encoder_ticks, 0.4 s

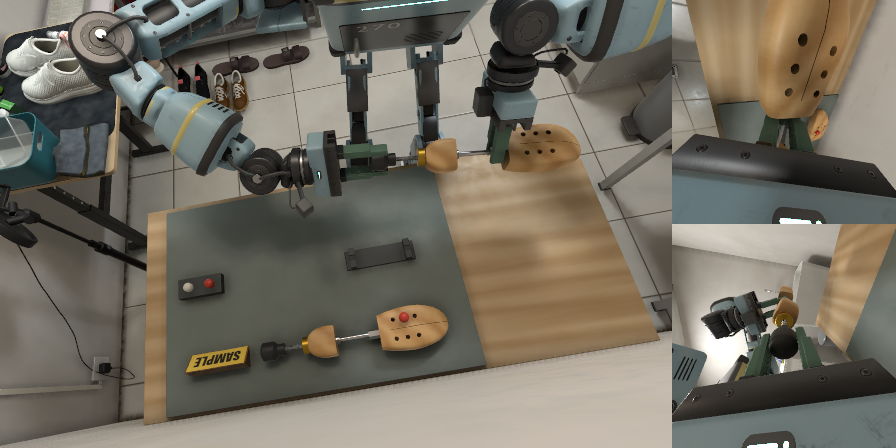R joints 142 53 -130 117 38 40 113, 453 -73 183, 0 100 0, 37 0 -93, 33. L joints 145 37 -94 128 -94 87 1, 455 120 181, 42 0 -91, 91 0 42, 15. Torso joints 332. Base. Camera 793 -101 787, -35 -8 -93, 4 99 -10
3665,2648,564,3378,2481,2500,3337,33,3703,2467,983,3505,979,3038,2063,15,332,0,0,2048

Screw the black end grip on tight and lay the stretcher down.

3714,2618,495,3375,2538,2532,3546,23,3704,2467,983,3505,978,3040,2065,0,333,0,0,2048
